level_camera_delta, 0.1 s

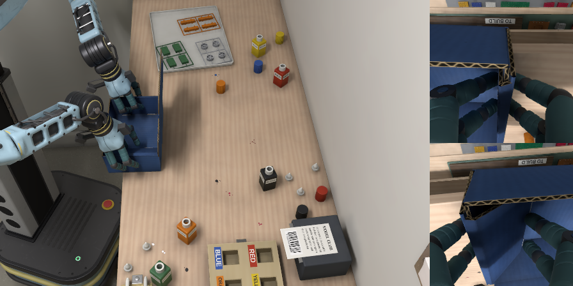R -224 1037 832, 34 93 11, -3 -11 99, 52, tips 18 -34 131, 19 34 131, -19 34 131, -19 -34 131. L -230 1046 1020, 34 94 2, -7 0 100, 4, tips 18 11 127, 19 -8 126, -19 -9 128, -19 10 129. Base. Camera 1903, 0 77 64, 100 0 0

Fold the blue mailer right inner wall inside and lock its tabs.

R501501500499500500499t501500500i500500499m500495500r500505500 L501503500500500500496t500490495i500514493m500527483r500471481 B500500500
